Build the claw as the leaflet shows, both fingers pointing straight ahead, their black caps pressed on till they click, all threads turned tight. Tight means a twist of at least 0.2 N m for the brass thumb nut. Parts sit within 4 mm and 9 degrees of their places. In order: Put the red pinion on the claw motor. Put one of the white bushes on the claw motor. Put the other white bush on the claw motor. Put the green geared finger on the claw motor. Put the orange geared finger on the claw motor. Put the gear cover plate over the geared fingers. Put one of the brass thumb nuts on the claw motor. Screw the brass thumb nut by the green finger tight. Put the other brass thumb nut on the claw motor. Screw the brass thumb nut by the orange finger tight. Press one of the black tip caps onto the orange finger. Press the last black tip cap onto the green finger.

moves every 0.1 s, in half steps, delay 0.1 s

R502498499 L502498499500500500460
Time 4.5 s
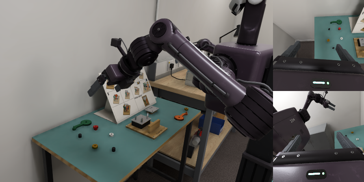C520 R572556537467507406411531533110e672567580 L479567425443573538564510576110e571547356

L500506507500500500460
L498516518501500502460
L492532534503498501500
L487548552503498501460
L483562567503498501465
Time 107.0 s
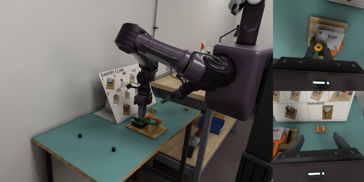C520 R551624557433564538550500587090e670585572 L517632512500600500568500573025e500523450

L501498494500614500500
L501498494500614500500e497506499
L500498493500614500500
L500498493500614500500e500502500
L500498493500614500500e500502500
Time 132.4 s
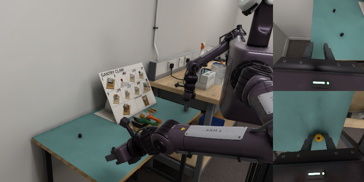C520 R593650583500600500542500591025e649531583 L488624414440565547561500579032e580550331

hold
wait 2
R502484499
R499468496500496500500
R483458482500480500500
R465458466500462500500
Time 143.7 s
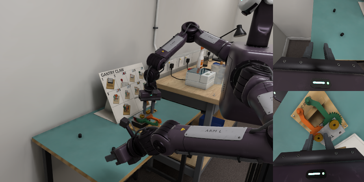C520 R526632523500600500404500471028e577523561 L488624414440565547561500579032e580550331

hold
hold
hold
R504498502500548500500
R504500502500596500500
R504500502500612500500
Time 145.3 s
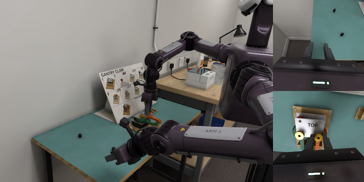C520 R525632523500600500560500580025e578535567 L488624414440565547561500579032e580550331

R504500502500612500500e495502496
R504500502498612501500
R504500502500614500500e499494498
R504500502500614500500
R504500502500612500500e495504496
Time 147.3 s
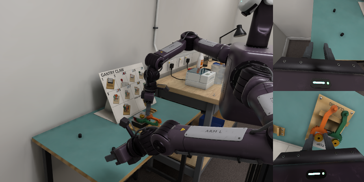C520 R526632523500600501485500401032e578536567 L488624414440565547561500579032e580551331

R503500501500404500500e493482490
R503498501500388500500
R503498501500386500500e494476487
R503500501500384500500
R501498502500386500500
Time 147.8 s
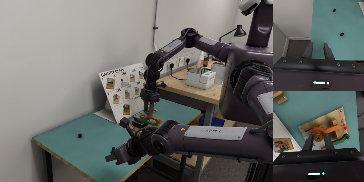C520 R526632523499600500576500435032e578530565 L488624414440565547561500579032e580550331

R503498501502386499500e493472483
R501498502500386500500
R503498501500386500500e496494493
R503500501500386500500
R501500502500386500500e496504498
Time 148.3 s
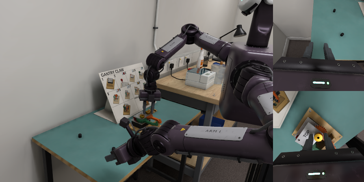C520 R526632523500600500593500537032e577525563 L488624414440564547561500579032e580550331

R501498502500386500500
R503498501500386500500e497506499
R503498501500386500500
R504500502500384500500e497506499
R504500502500384500500
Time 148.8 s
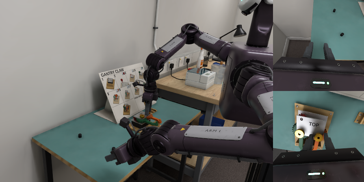C520 R526632523500600500510500600032e577526563 L488624414440564547561500579032e580550331

R503500501500386500500e498500497
R503498501500386500500e498508501
R503498501500386500500
R501498502500386500500e497504499
R503498501500386500500
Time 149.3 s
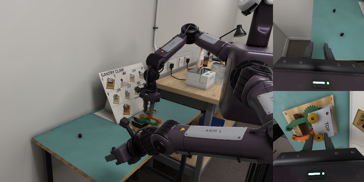C520 R526632523500600500416500555032e577526563 L488624414440564547561500579032e580550331

R504500502500386500500e499500498
R501500502500386500500e499500498
R501500502500392500481
R503498501500434500500
R503498501500478500500
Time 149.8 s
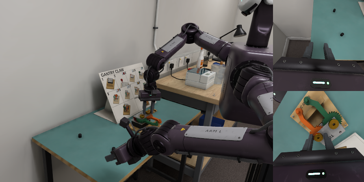C520 R526632523500600500406500465032e577524562 L488624414440565547561500579032e580550331

hold
R504498502500500500500
R504500502
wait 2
R504500502500548500500
R504500502500596500500
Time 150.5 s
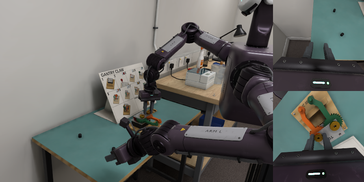C520 R525632523500600500405500468025e577525562 L488624414440565547561500579032e580550331

R504500502500614500500
R504500502500616500500
R504500502500614500500
R504500502500614500500
R504500502499616503500e502518506
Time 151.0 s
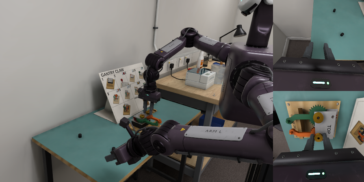C520 R525632523500600500427500568025e578533566 L488624414440565547561500579032e580550331

R504500502501614502500
R506500501500614500500
R506500501500614500500e499510503
R506500501500614500500e496502498
R506500501500614500500e496504498
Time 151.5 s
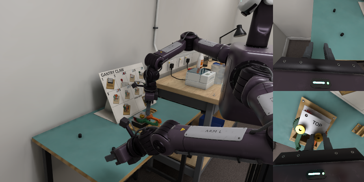C520 R525632523500600500527500596025e578536567 L488624414440565547561500579032e580550331

R506500501500614500500e499496498
R504500499498614501500
R504500499498616501500e498500497
R504500499498614501500
R504500499500614500500e496502498
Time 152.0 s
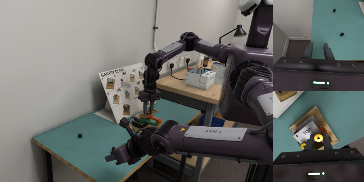C520 R525632523500600500598500520025e578536567 L488624414440565547561500579032e581551331

R504500499500614500500e495496496
R503500501500614500500e495502496
R503500501498614501500e498498497
R503500501498616501500
R503500501500614500500e495504496
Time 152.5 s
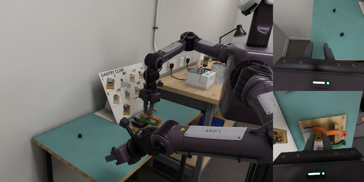C520 R525632523500600500563500423025e578536567 L488624414440565547561500579032e580550331

R503500501500614500500e494498494
R503500501500606500510
R503500501500566500507
R503500501500524500500
hold
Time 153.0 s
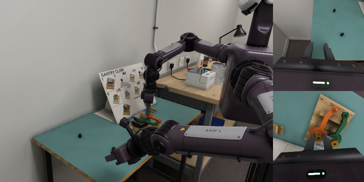C520 R526632523500600500485500401025e578538567 L488624414440565547561500579032e580550331

hold
hold
hold
hold
R503498501500452500500e497488495
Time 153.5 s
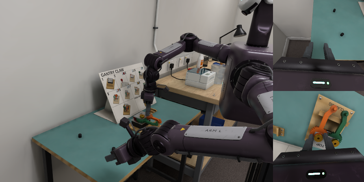C520 R526632523501600500485500401032e578538567 L488624414440565547561500579032e580550331

R503498501500404500500
R503498501500386500500e497476492
R502498503500384500500
R501498502500386500500e496476491
R503498501500386500500
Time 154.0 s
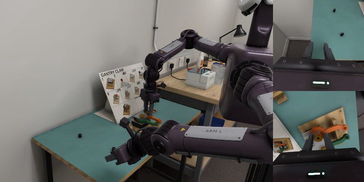C520 R526632523500600500576500435032e578532565 L488624414440564547561500579032e580550331

R503500501500386500500e497472488
R503500501500386500500
R503498501500386500500
R502498503500386500500e498494497
R502498503500386500500
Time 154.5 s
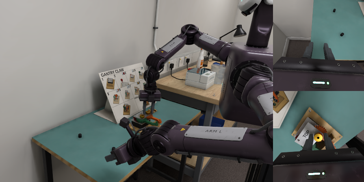C520 R526632523500600500593500537032e577526563 L488624414440564547561500579032e580550331

R501500502500386500500e496504498
R503500501500386500500
R503500501500386500500e500502500
R503498501500384500500
R503498501500384500500e498506501
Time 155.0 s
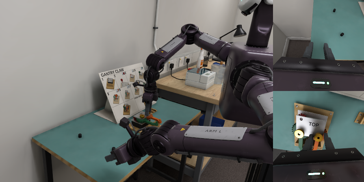C520 R526632523500600500510500600032e577525562 L488624414440565547561500579032e580550331

R501498502500386500500
R502500503500386500500e497504499
R501498502500386500500
R503498501500386500500e499500498
R503498501500386500500e498508501
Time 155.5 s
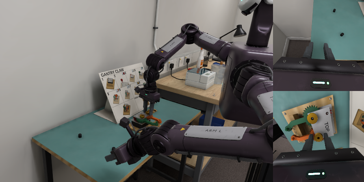C520 R525632523500600500416500555032e577525563 L488624414440565547561500579032e580550331

R503500501500386500500e498506501
R504500502500386500500
R504500502500394500481
R501498502500434500500
R503498501500476500500
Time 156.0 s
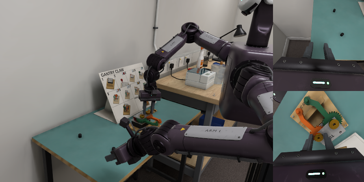C520 R526632523500600500406500466028e577523561 L488624414440565547561500579032e580550331

R503498501500496500500
hold
hold
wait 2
R504498502500548500500
R504498502500598500500
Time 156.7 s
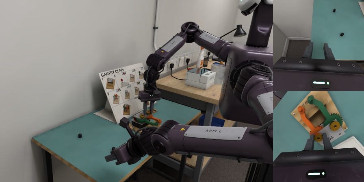C520 R525632523500600500405500468025e577524562 L488624414440565547561500579032e580550331

R504498502500614500500
R504498502500614500500
R504498502498614501500
R503498501498614501500e499524506
R503498501500616500500
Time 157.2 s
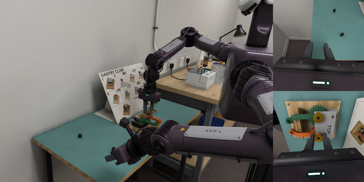C520 R525632523500600500427500568025e578532566 L488624414440565547561500579032e580550331

R503498501500614500500
R504498502500614500500
R506498501500614500500e501518504
R506498501498614501500e499502498
R504498499498616501500e499498498
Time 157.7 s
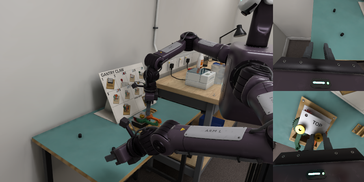C520 R525632523500600500527500596025e578536567 L488624414440565547561500579032e580550331

R504498499500614500500e496502498
R503498501500614500500e494502494
R503498501500614500500e496504498
R503498501500614500500e499494498
R503498501498614501500
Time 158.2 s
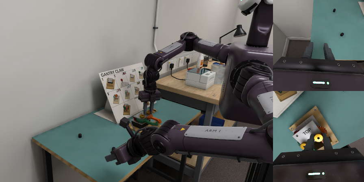C520 R525632523500600500598500521025e578536567 L488624414440565547561500579032e580550331

R503498501498614501500e499500498
R503498501500614500500e499494498
R503498501500614500500e495504496
R503498501501616502500e495500496
R503498501501614502500
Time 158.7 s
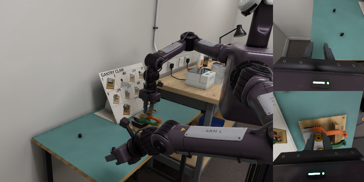C520 R525632523500600500564500423025e578536567 L488624414440564547561500579032e580550331

R503498501500614500500e500498500
R503498501498606501510e497498495
R503498501498566501507
hold
R504498502500504500500
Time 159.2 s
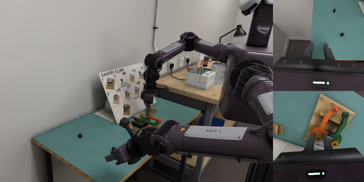C520 R525632523500600500485500401035e578537567 L488624414440564547561500579032e580550331

hold
hold
hold
hold
R503500501500452500500
R503500501500402500500e497476492
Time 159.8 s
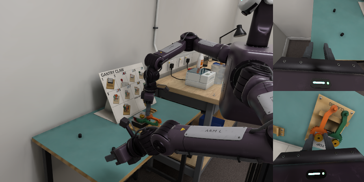C520 R526632523500600500489500401032e578536567 L488624414440565547561500579032e580550331

R503498501500386500500
R503498501500386500500
R503498501500386500500e495476489
R502500503500386500500
R501498502500386500500
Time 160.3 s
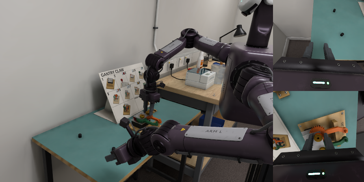C520 R526632523500600500583500444032e577529564 L488624414440564547561500579032e580550331

R503498501500386500500e494474484
R503498501500386500500e495484489
R501498502501386502500
R503500501500386500500e497504499
R504498502500384500500
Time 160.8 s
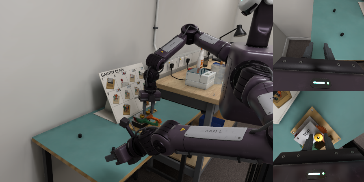C520 R526632523500600500588500547032e577526563 L488624414440564547561500579032e580550331

R502500503500386500500e498506501
R503500501500386500500
R503498501500386500500e497506499
R503498501500384500500
R503500501500384500500e497506499
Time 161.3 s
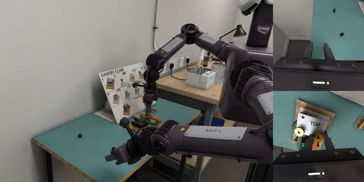C520 R526632522500600500499500600032e577526563 L488624414440565547561500579032e580550331

R501498502500386500500
R502498503500388500500e500500500
R503498501500386500500
R503500501500386500500e497504499
R503498501500384500500e498506501
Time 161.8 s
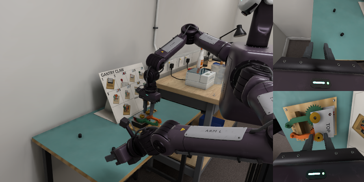C520 R526632523500600500411500545032e577525563 L488624414440565547561500579032e580550331

R504500502500386500500e498508501
R501500502500394500481
R501500502500434500500
R503498501500476500500
hold
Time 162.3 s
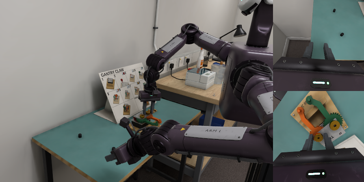C520 R525632523500600500407500464025e577525562 L488624414440565547561500579032e580550331

hold
hold
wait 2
R503498501500548500500
R503498501500594500500
R503498501498608501500
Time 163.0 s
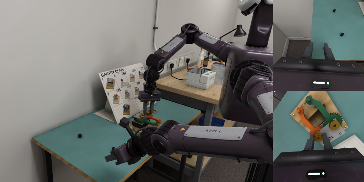C520 R525632523500600500401500487025e577527563 L488624414440565547561500579032e580550331

R503498501498610501500
R503498501500610500500
R503498501500612500500e499522506
R503498501498612501500
R503498501499610503500
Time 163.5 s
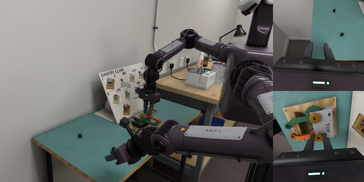C520 R525633523500600500440500580025e578534566 L488624414440565547561500579032e580550331

R503498501500610500500
R504498499500610500500e497506499
R504498499498610501500e497496495
R504498499498610501500
R504498499500610500500e499496498
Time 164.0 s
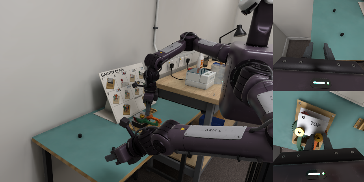C520 R525633523500600500539500592025e578537567 L488624414440565547561500579032e580550331

R504498499500610500500
R504498499498610501500e500500500
R503498501498610501500e499498498
R503498501500610500500e495504496
R503498501500610500500e496500498
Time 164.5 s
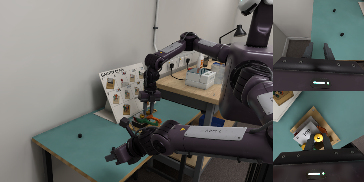C520 R525633523500600500599500512025e578537567 L488624414440565547561500579032e580550331

R503498501498610501500e500498500
R503498501498610501500e498500497
R503498501498610501500e499500498
R503498501500612500500
R503498501500612500500e499498498
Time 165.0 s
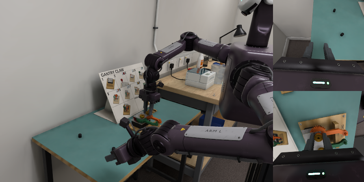C520 R525633523500600500560500420025e578537567 L488624414440564547561500579032e580550331

R504498499498608501500
R503498501501590502500e497510499
R504498499500574500500
R503498501498556501500
R503500501498540501500
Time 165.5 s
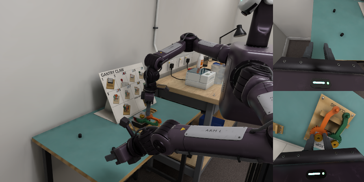C520 R526633523500600500480500402026e579539568 L488624414440565547561500579032e580550331

R503500501500522500500
R503500501500508500500
hold
hold
R503500501500504500500
